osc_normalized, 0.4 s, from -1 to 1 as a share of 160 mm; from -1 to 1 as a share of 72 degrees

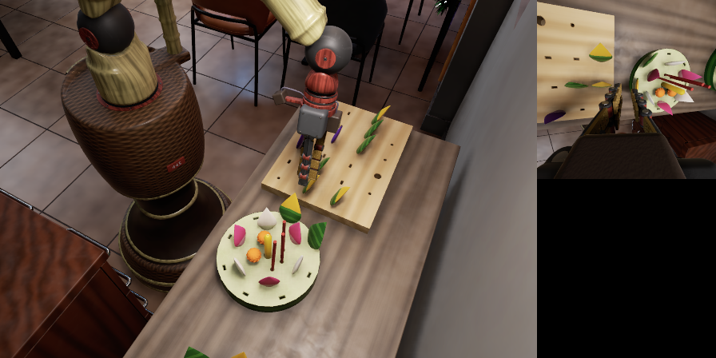R 595 136 969, 12 -22 -97, 43 -87 25, 19. Base. Camera 935 -266 1640, -46 39 -80, 66 75 -1

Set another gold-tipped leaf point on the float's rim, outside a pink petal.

[-0.050, 0.660, 0.009, 0.098, 0.085, 0.329, 0.65, 0.000, 0.000, 0.000]
